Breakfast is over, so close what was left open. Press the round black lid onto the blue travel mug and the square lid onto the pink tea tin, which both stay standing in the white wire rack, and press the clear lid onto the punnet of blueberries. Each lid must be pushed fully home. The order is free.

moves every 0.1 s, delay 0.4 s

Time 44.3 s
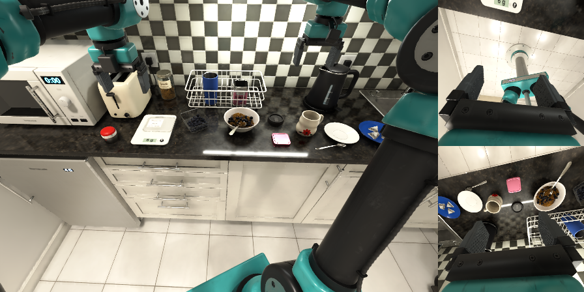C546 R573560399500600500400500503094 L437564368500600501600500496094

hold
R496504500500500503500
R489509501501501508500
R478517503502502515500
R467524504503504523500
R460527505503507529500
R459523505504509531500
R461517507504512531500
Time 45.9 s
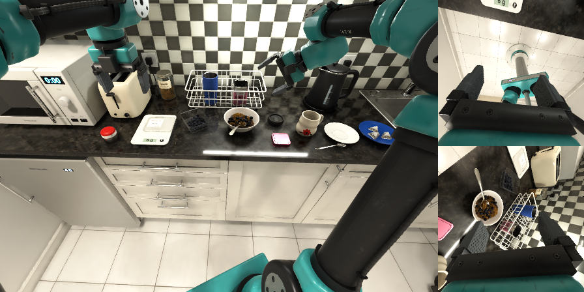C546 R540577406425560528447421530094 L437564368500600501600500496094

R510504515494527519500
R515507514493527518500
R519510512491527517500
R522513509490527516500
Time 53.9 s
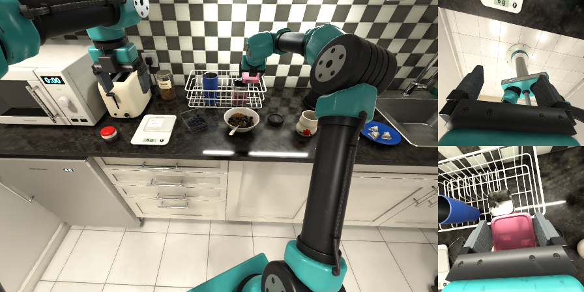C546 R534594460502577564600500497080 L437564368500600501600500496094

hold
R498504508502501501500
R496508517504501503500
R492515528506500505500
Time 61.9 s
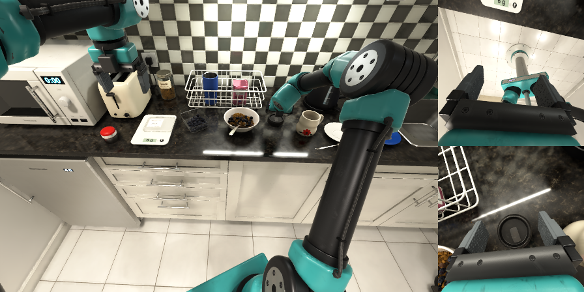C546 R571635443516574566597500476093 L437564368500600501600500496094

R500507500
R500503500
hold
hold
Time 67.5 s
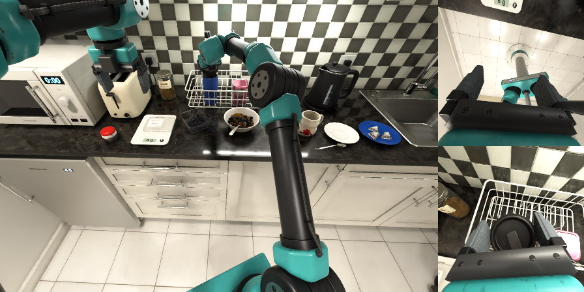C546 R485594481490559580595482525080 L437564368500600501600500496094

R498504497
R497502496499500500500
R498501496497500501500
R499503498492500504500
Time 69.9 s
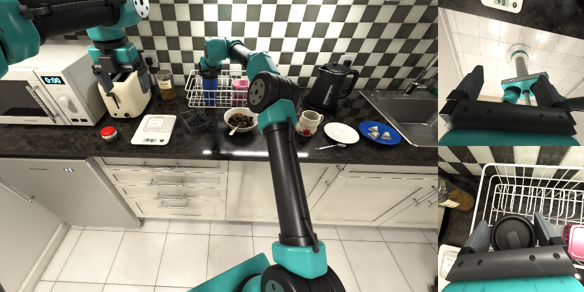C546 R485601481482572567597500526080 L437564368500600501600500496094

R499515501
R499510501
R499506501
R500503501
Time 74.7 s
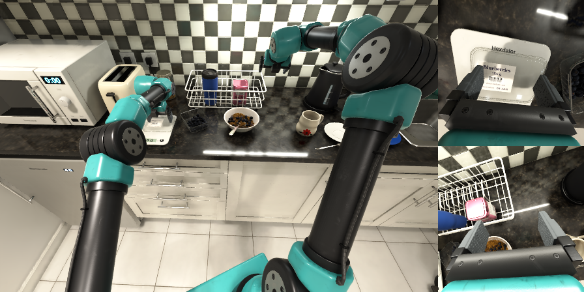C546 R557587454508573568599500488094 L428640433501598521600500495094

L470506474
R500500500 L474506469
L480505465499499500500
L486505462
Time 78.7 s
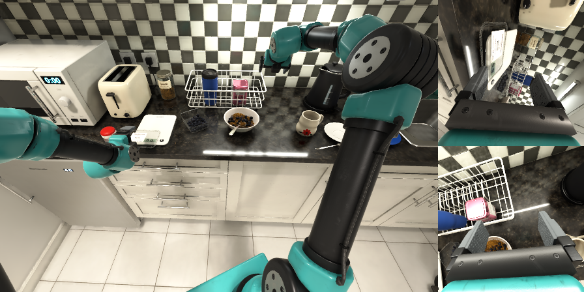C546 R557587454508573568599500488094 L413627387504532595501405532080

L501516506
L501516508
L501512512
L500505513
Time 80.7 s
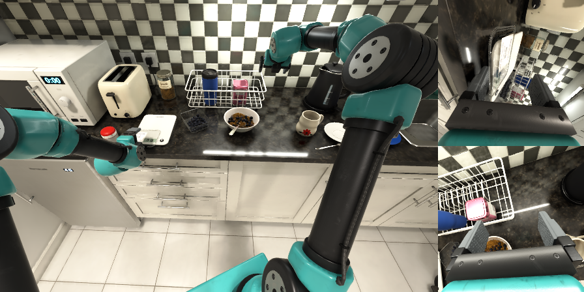C546 R557587454508573568599500488094 L413635395504532595502405532074

L500500500500500500497
hold
L500500500500500500497
hold
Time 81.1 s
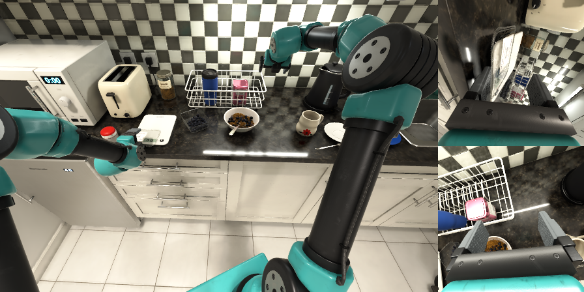C546 R557587454508573568599500488094 L413635395504532595502405532068

L500500500500500500497
hold
L500500500500500500497
hold
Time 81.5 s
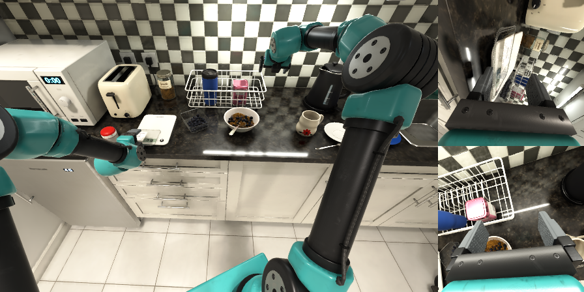C546 R557587454508573568599500488094 L413635395504532595502405532062

L500500500500500500497
hold
L500500500500500500497
hold
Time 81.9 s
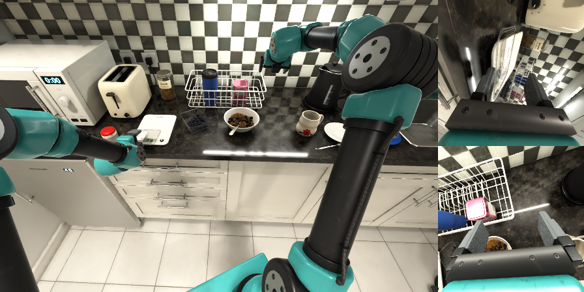C546 R557587454508573568599500488094 L413635395504532595502405532056

L500500500500500500497
hold
L500500500500500500497
hold
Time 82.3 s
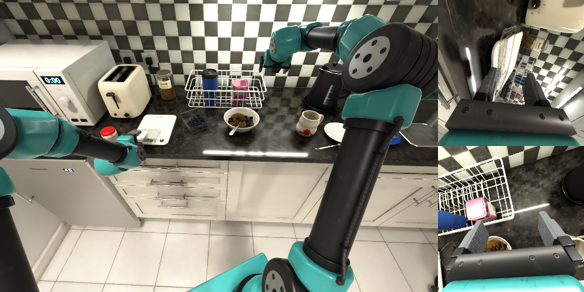C546 R557587454508573568599500488094 L413635395504532595502405532050

L500500500500500500497
hold
L500500500500500500497
hold
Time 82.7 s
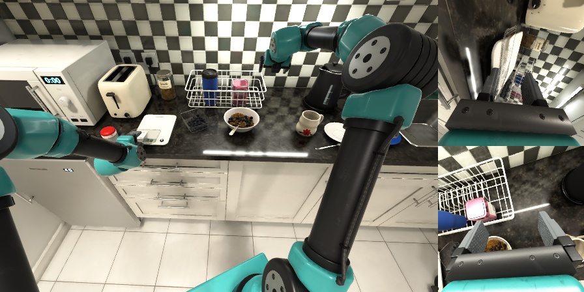C546 R557587454508573568599500488094 L413635395504532595502405532044

L500500500500500500497
hold
L500500500500500500497
hold
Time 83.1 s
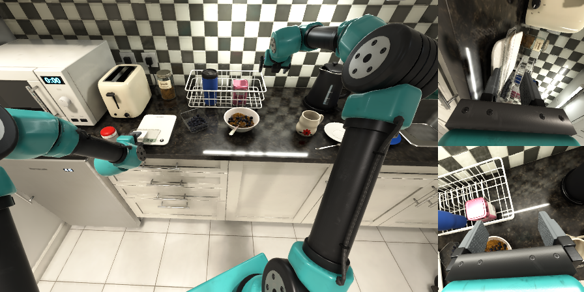C546 R557587454508573568599500488094 L413635395504532595502405532038

L500500500500500500497
hold
L500500500500500500497
hold
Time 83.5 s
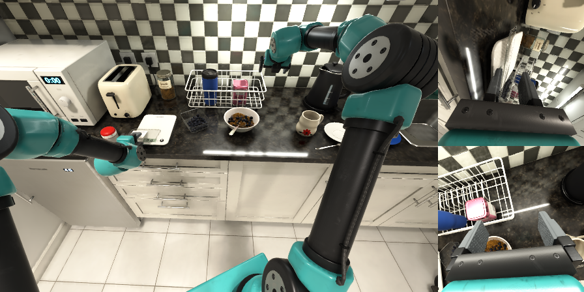C546 R557587454508573568599500488094 L413635395504532595502405532032

L500500500500500500497
hold
L500500500500500500497
hold
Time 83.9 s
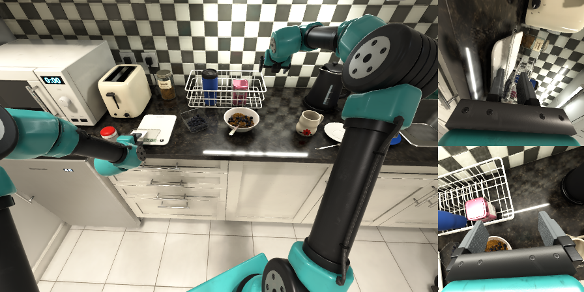C546 R557587454508573568599500488094 L413635395504532595502405532026

L500500500500500500497
hold
L500500500500500500497
hold
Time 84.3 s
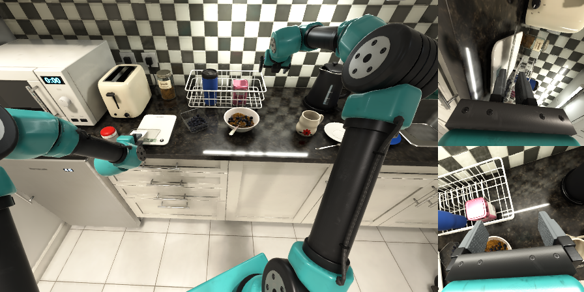C546 R557587454508573568599500488094 L413635395504532595502405532020

L500500500500500500497
hold
L500500500500500500497
hold
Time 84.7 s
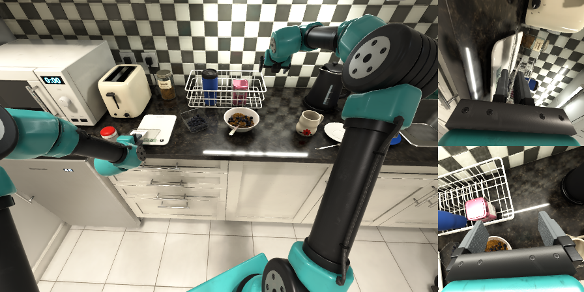C546 R557587454508573568599500488094 L413635395504532595502405532014

L500500500500500500497
hold
L500495500
L500488500
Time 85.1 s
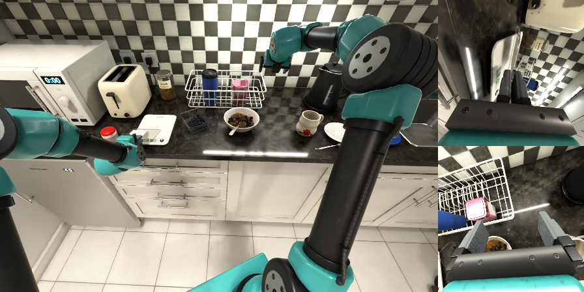C546 R557587454508573568599500488094 L413635395504532595502405532006

L501478501500501500500
L503471502501502500507
L508474505502506499500
L514481510503510498500
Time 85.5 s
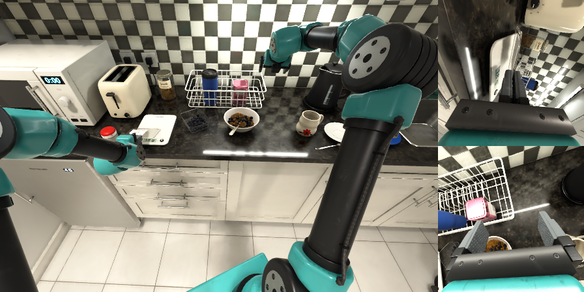C546 R557587454508573568599500488094 L413633395504532595501405532002

L520488514504514497500
L525494517504517496500
L527498518503519495500
L528499518503520495500
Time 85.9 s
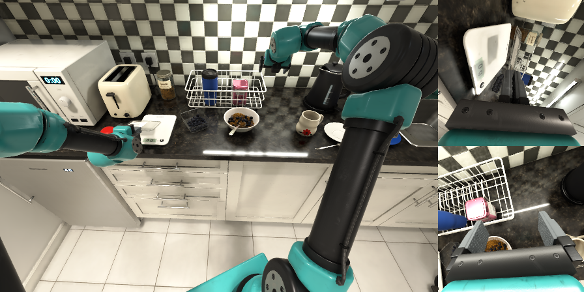C546 R557587454508573568599500488094 L416623397510530595503405530003

L527498518503520496500
L528498520502520496500
L528497520501520498500
L529496520500520499500
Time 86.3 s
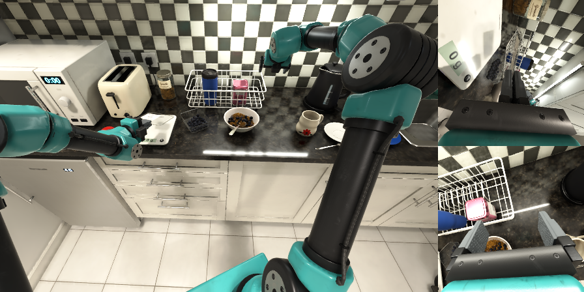C546 R557587454508573568599500488094 L427620404536525590504403525003

L528496520500520501500
L528496521500520504500
L528496520500518506500
L526496518500516507500
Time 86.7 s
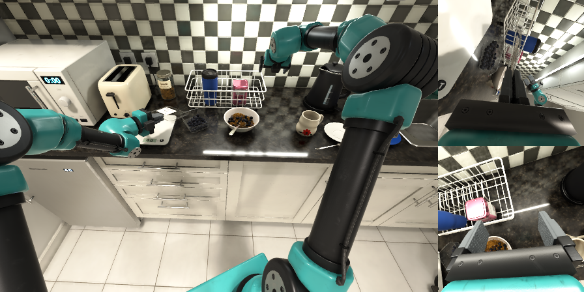C546 R557587454508573568599500488094 L439618413562521576508403521003

L521496514500512506500
L513497509500508505500
L506499504
L502501502
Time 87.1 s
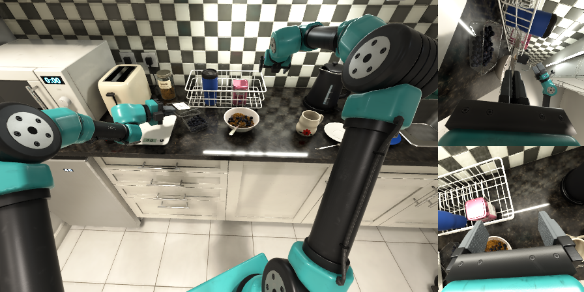C546 R557587454508573568599500488094 L452616422578527556520404518003

hold
hold
hold
hold
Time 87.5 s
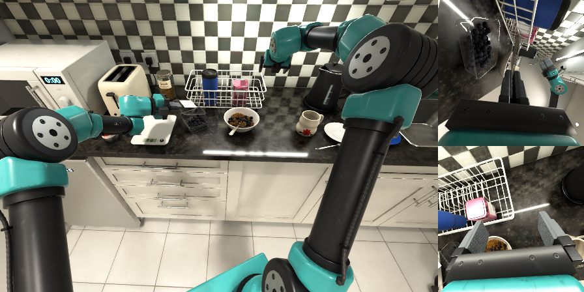C546 R557587454508573568599500488094 L457616425582532548528405516003

L503504502
L507510505
L511518508
L513522510
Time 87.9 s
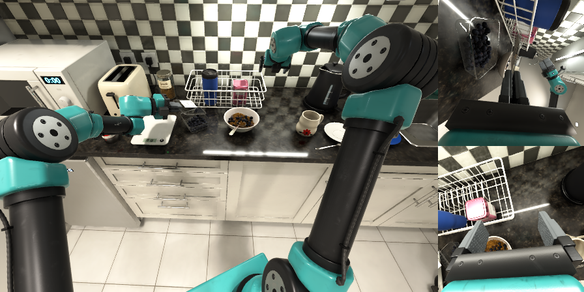C546 R557587454508573568599500488094 L457616425582532548527405516003

L511522509
L507517505
L503512502
L501507501
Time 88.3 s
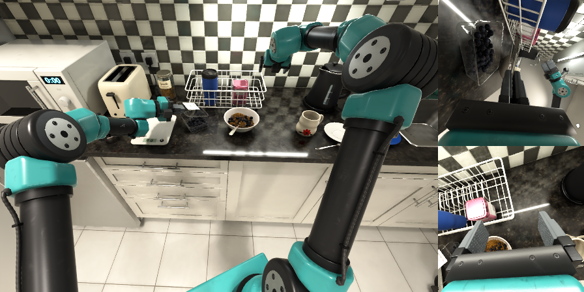C546 R557587454508573568599500488094 L460621428582532548528405516003

hold
hold
hold
L500500500
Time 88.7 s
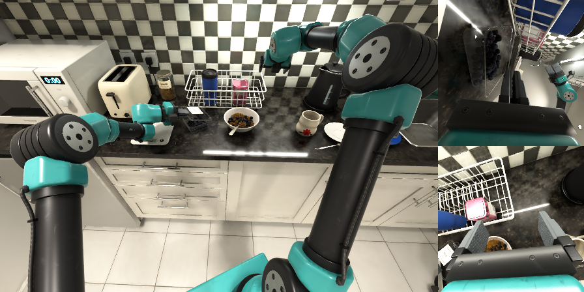C546 R557587454508573568599500488094 L463628430582532548527405516003

L500500500500500500540
hold
hold
hold
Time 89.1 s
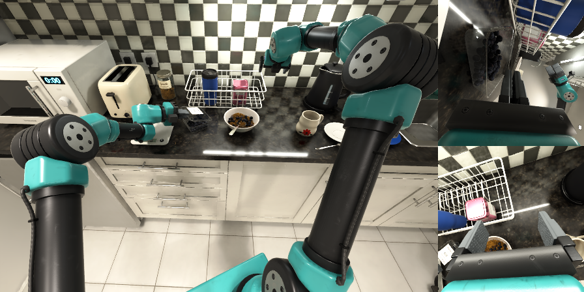C546 R557587454508573568599500488094 L463628430582532548527405516003

hold
hold
hold
hold
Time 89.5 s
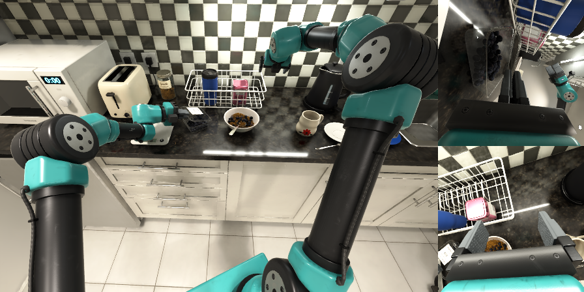C546 R557587454508573568599500488094 L463628430582532548527405516008

hold
hold
hold
L498500499
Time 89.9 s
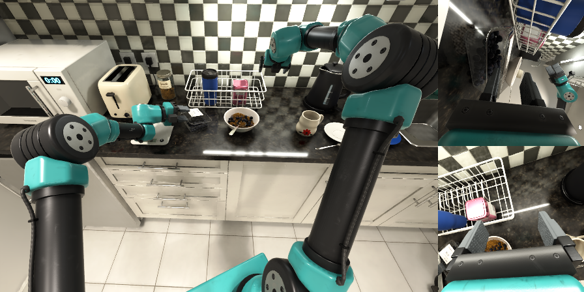C546 R557587454508573568599500488094 L463628430582532548527405516043

L496500497
L492500495
L490499494
L489497493
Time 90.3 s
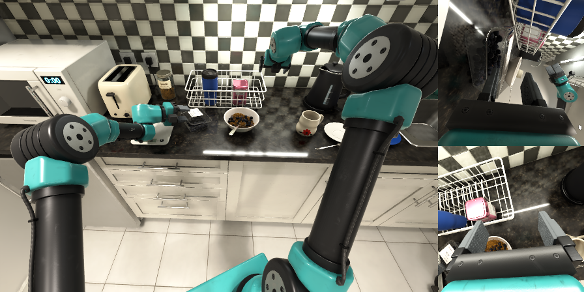C546 R557587454508573568599500488094 L463628430582532548527405516043

L491493494499500501500
L496488498498501503500
L504486502496501505500
L513490508494501509500
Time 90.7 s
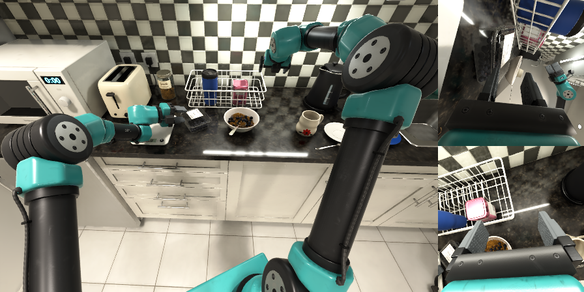C546 R557587454508573568599500488094 L459628428582532548527405516043

L520494512493500512500
L518497511494500511500
L512498507496499508500
L506499503
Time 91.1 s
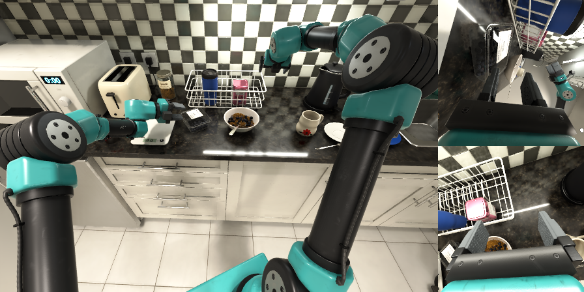C546 R557587454508573568599500488094 L459623427580538546533408520043

L502500501
hold
hold
L500500500
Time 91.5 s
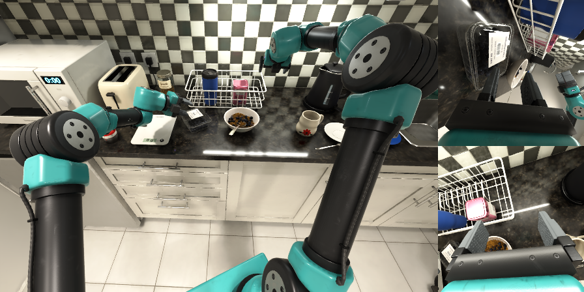C546 R557587454508573568599500488094 L466622431573553543546415527043

hold
L501501501
L507505504
L513510508
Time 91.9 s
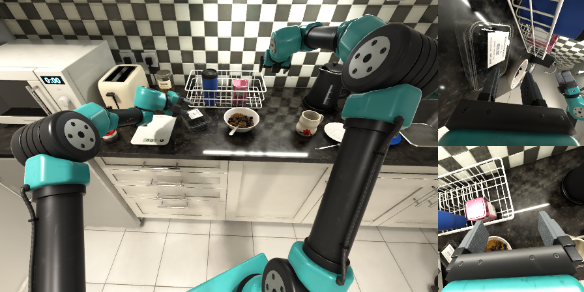C546 R557587454508573568599500488094 L466622431573553543545415527043

L519514512
L521516513
L516514509
L506509504
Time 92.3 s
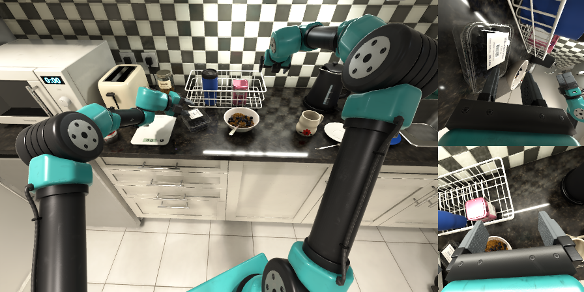C546 R557587454508573568599500488094 L468623433573553543545415527043

L501505501
L500503500
L499503499
L498503498
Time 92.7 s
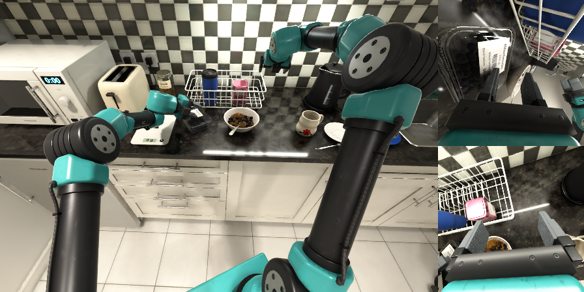C546 R557587454508573568599500488094 L475629437573553543546415527043

L497502497
hold
hold
L499503499
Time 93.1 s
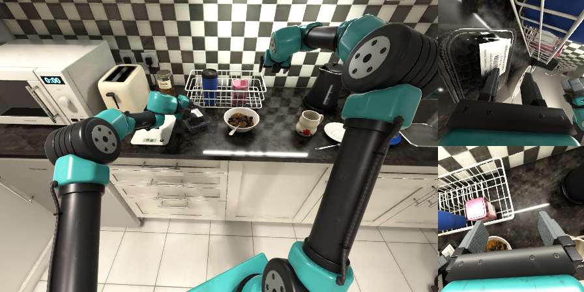C546 R557587454508573568599500488094 L475630437573553543545415526042

L499507499
L499511499
L499514499499500501500
L499517499
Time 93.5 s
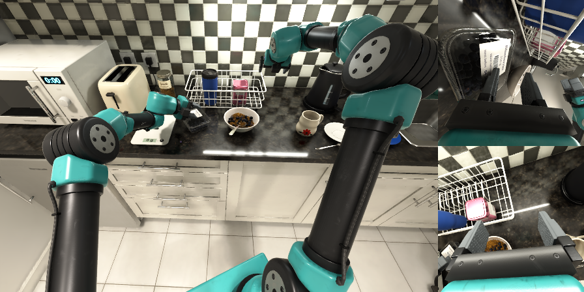C546 R557587454508573568599500488094 L474630437573552543545415526042

R500500501 L500518499
L500518500
hold
L500516500
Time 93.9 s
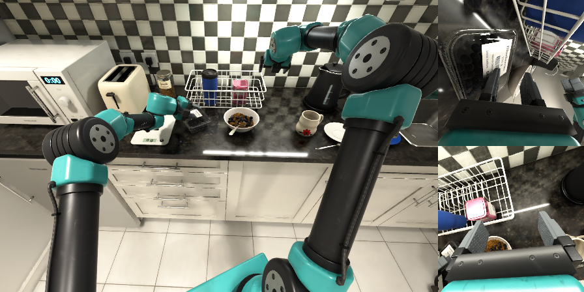C546 R557586454508573568599500488094 L474631436573552544545415526040

L500508500
L500501500
L500501499
L499502499
